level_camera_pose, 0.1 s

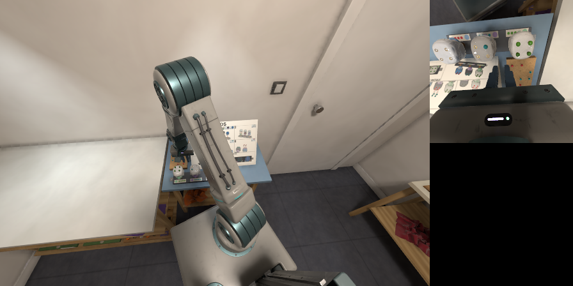R -163 668 458, 3 100 6, -99 3 -10, 13. Camera 816, 0 75 66, 100 0 0
R459667364503600506401503490013

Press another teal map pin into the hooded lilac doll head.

R451670374502600503401502490022
